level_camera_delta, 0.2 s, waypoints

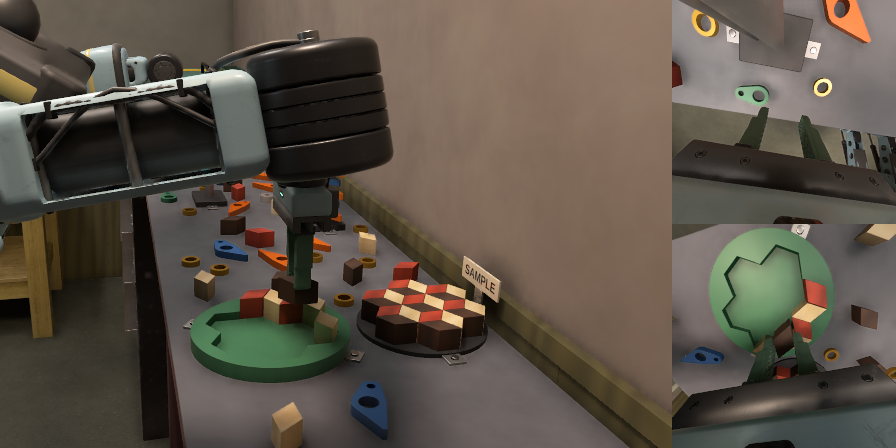R -33 315 791, 0 100 -1, -30 1 95, 26. L -337 326 1358, -1 100 0, 25 0 -97, 43. Base. Camera 401, 1 30 95, 100 -5 0

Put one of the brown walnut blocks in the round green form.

R500500500500500500496 L486500552500500501500
